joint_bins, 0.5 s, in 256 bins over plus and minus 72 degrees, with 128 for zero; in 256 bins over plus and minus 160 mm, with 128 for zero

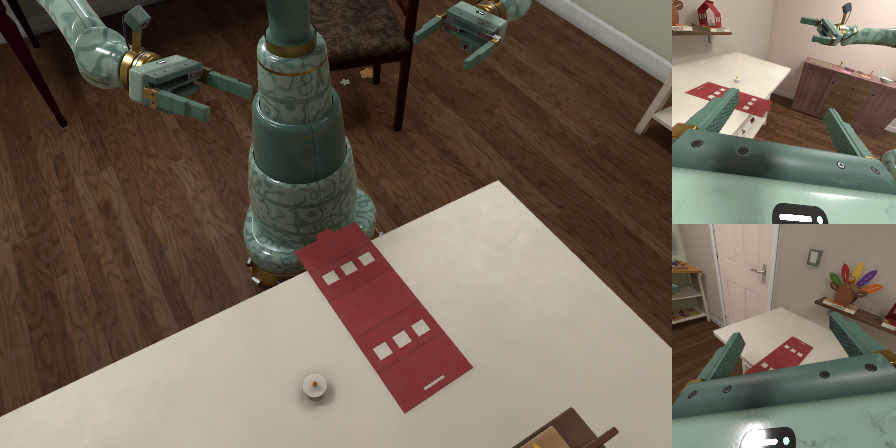R joints -5 41 -13 96 -51 35 -135, 451 -248 1131, 72 69 -7, 66 -65 38, 110. L joints -4 34 -18 81 -67 70 -134, 361 188 1047, 36 -93 -7, -93 -36 -2, 110. Torso joints 577. Base. Camera 1044 -322 1594, -56 23 -80, 39 92 0

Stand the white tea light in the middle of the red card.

128 128 128 128 128 128 128 255 128 128 128 128 128 128 128 255 128 179 101 130
